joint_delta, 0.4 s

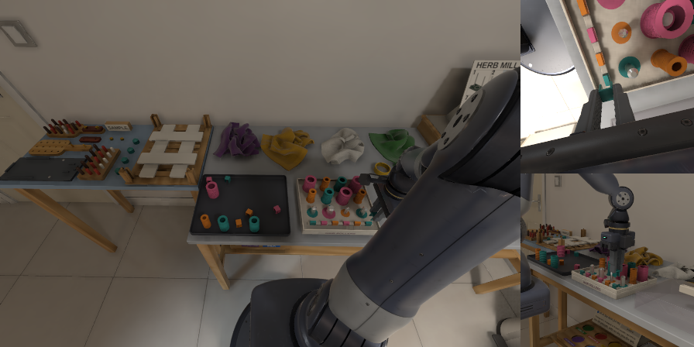R joints 36 22 108 1 50 -125, 339 -199 894, 0 1 -100, 100 -2 0, 18. Torso joints 451. Base. Head 0 50. Camera 17 153 1472, 64 0 -77, 0 -100 0

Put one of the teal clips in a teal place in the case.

R496549520495429507494 B500500500
